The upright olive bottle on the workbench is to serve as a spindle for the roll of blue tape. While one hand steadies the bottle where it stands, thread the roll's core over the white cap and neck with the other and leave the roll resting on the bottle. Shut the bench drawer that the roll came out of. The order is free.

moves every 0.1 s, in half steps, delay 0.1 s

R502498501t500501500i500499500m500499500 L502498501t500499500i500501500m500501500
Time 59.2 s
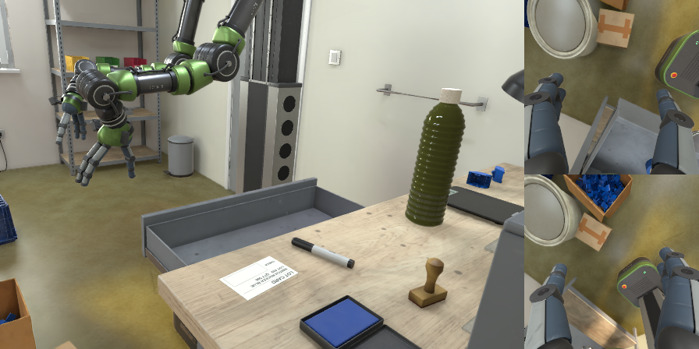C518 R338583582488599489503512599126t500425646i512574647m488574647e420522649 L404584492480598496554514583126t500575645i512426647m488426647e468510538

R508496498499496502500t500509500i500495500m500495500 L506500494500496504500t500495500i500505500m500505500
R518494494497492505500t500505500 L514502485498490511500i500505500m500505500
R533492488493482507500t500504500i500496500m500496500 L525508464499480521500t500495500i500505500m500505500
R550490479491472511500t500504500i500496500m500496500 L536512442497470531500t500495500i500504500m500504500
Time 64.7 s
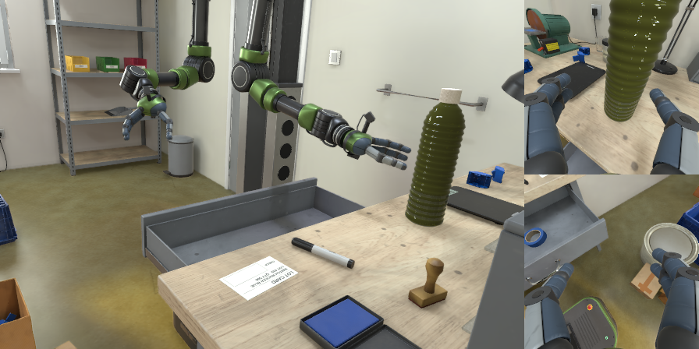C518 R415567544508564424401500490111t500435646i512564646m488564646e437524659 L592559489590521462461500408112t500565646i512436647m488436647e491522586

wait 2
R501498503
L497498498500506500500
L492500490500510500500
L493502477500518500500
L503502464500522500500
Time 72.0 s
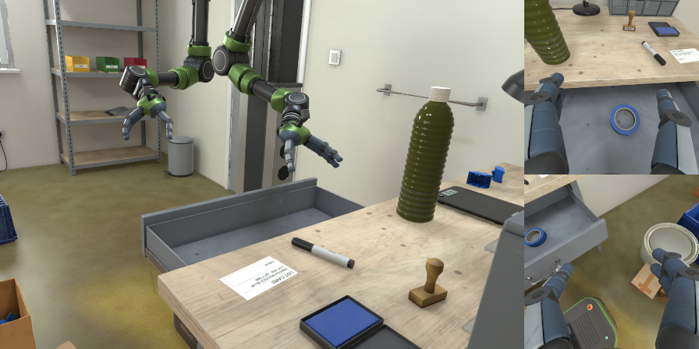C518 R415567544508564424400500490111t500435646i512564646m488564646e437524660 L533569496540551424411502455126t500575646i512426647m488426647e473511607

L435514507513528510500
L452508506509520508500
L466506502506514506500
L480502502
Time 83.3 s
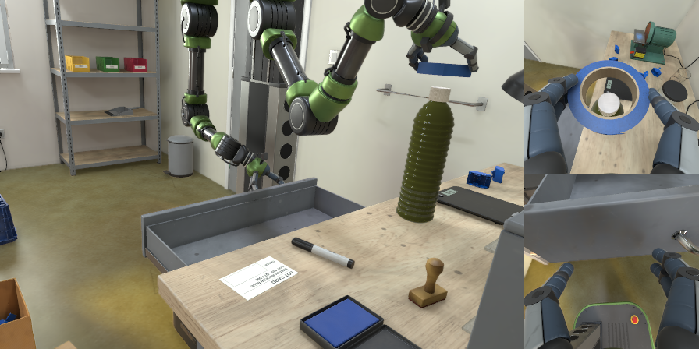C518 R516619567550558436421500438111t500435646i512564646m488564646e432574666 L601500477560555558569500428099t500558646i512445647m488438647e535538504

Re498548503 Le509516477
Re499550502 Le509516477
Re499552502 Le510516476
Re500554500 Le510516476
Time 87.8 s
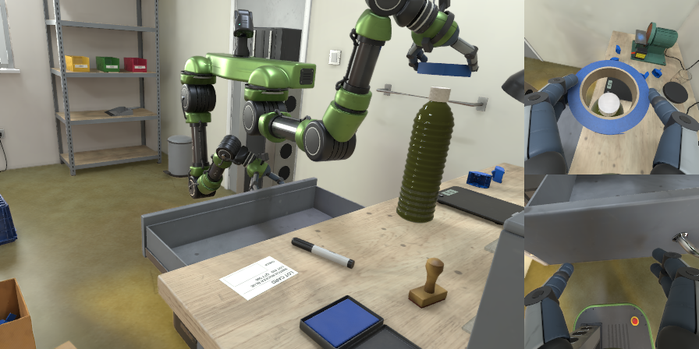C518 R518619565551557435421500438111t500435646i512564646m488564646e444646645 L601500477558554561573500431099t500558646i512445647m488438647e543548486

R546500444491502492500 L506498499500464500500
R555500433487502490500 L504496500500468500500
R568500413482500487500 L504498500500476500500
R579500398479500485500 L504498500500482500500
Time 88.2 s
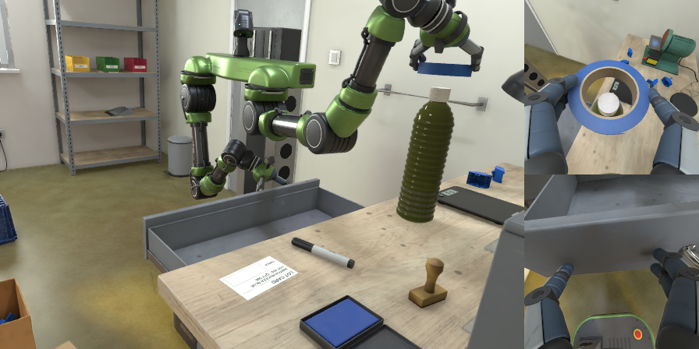C518 R525619555552551432420500439112t500435646i512565646m488564646e448645639 L602499477545554571584500446099t500558646i512445647m488438647e543543487

R587502389477500484500i500499501
R589502386479500485500
R589502386481502486500
R588500387481504488500
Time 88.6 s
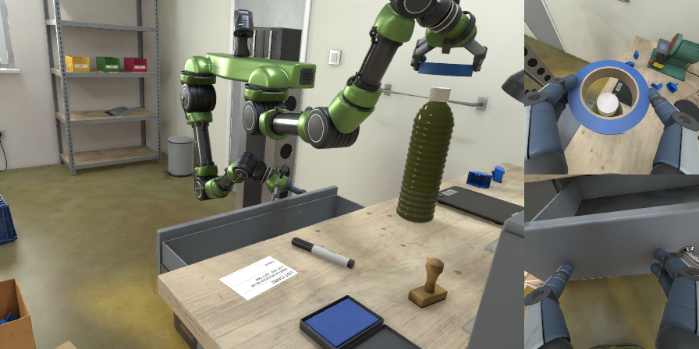C518 R539619537556538426420500440112t500435646i512565646m488564646e455641629 L602499477541554573588500452099t500558646i512445647m488438647e544541487

R590500388485506491500
R590500388486508492500i500498501
R591500387490512494500i500499500
R590500388493516496500
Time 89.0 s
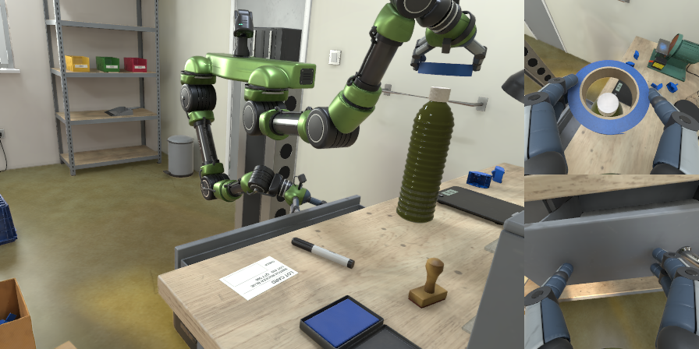C518 R554619518555528421418500443112t500434645i512564647m488564646e465633617 L602499477541554573588500452099t500558646i512445647m488438647e544541487

R588498392497520498500i500501499
R583498399498522499500
R573498411498518499500i500501500
R563500424500514500500
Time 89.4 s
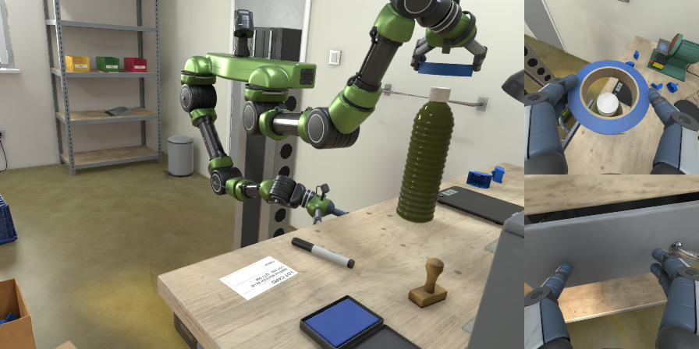C518 R568619500547526416413500451113t500433645i512564646m488564646e477619605 L602499477541554573587500452099t500558646i512445647m488438647e544541487

R549500439500510500500t500502500
R538500453t500503501
R528500466
R521498473
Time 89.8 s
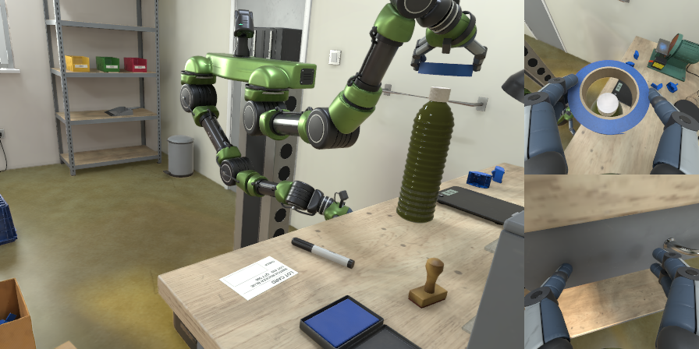C518 R577619489543525413410500456112t500435645i512564647m488564646e484607598 L602499477541554573587500452099t500558646i512445647m488438647e544541487

R517498480
R514498485t500499500
R510498492
hold
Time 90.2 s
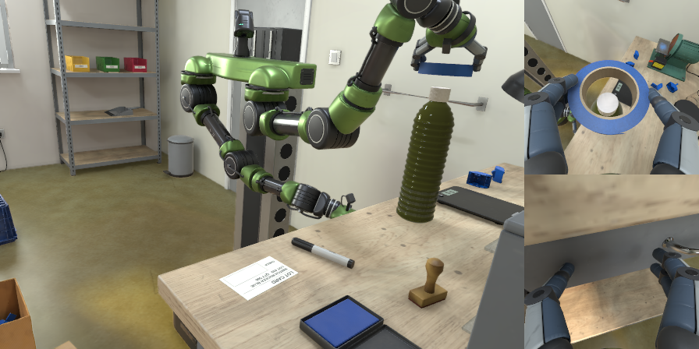C518 R579619486543525413410500456110t500437646i512564647m488564646e486601595 L602499477541554573588500452099t500558646i512445647m488438647e544541487

R505498496t500498499
Rt500497499
L502500501
R504498498
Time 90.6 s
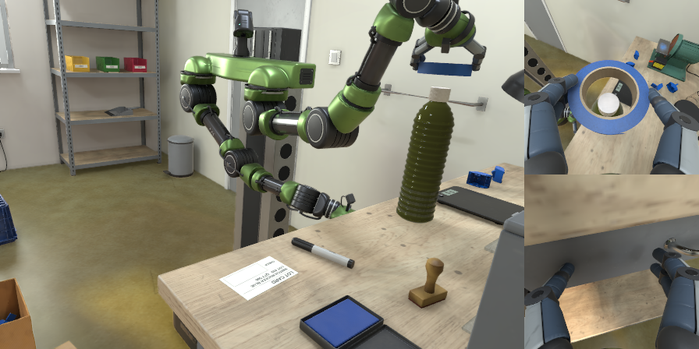C518 R579619486544525414411500454110t500437645i512564647m488564646e486600594 L602499477541554573588500452099t500558646i512445647m488438647e544541487

Rt500497500
Rt500496500
L503500502
hold
Rt500496499
hold
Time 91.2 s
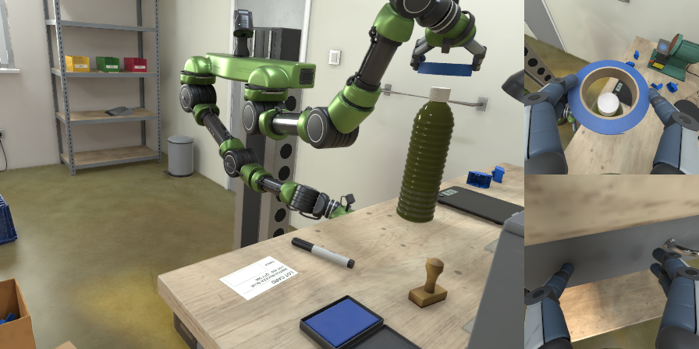C518 R579619486545525414411500454111t500436646i512564647m488564646e486600594 L602499477541554573588500452099t500558646i512445647m488438647e544541487

Rt500496499 L501500503
hold
Rt500496499
R500496507498504499500t500503500i500495500m500495500
R489490521497500498500t500504500
R473478544491494495500t500505500i500495500m500495500
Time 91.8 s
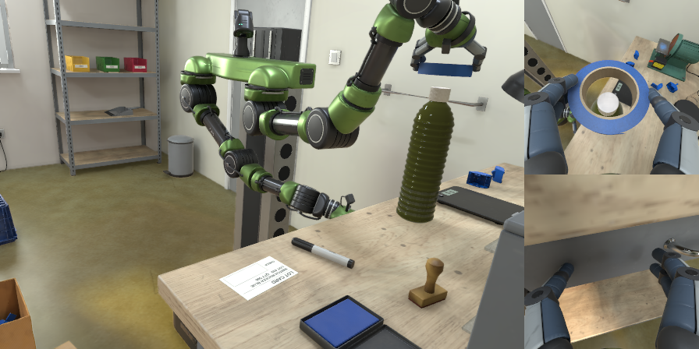C518 R579619486545525414411500454106t500437646i512561647m488560646e485602595 L602500476541554574588500452099t500558646i512445647m488438647e544541487

R449460572486488492500t500505500i500495500m500495500
R444432583483482490500t500505500i500495500
R459404578481480488500t500506501i500495501m500495501 L497496505
R482380560483482490500t500502500i500498500m500499500 L501498503
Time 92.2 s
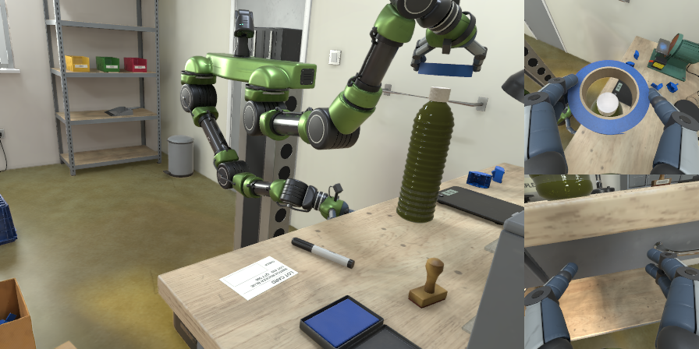C518 R572610497553516416415501447095t500443646i512556647m488556646e477618603 L602499477541554573588500452099t500558646i512445647m488438647e544541487

R505368541485484491500 L503500502
R526364523488486493500
R541368509490488494500
R553386495491490495500
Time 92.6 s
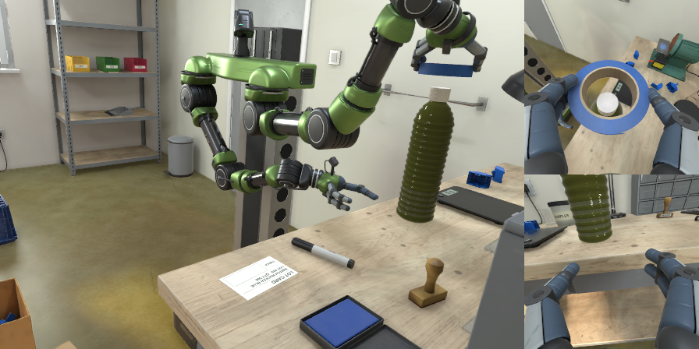C518 R575588502560507420420500440094t500444646i512555647m488555646e479615602 L602500477541554573588500452099t500558646i512445647m488438647e544541487

R559412480
R555440475497496498500
R545462476
R529480483
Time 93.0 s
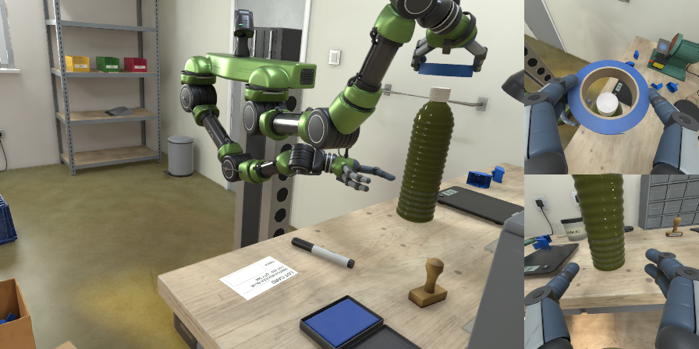C518 R584577498562504422422500438094t500444646i512555647m488555646e485603596 L602500477541554573588500452099t500558646i512445647m488438647e544541487

hold
hold
hold
R501498503
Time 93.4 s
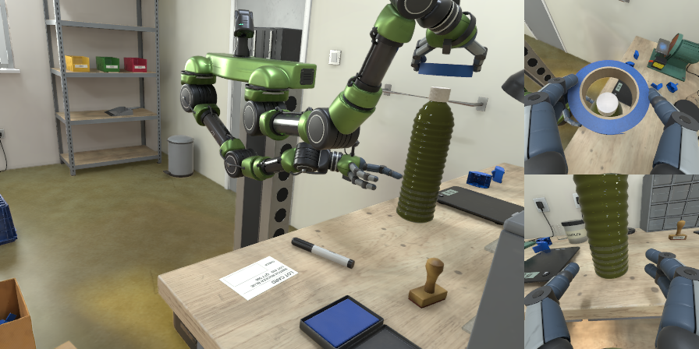C518 R586576497562504422422500437094t500444646i512555647m488555646e486601595 L602500477541554573588500452099t500558646i512445647m488438647e544541487

hold
R502498501
R512504496498504499500
R526508488497510498500
R542516477495514497500
R553516471493518496500
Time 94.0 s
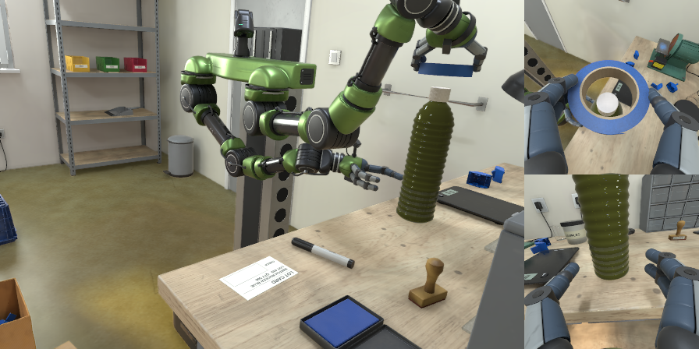C518 R588577495560503420420500440094t500444646i512555647m488556646e489597594 L602500477541554573588500452099t500558646i512445647m488438647e544541487

R548514471493518496500
R539510475495518497500
R526504476495516497500
R519502481497514498500
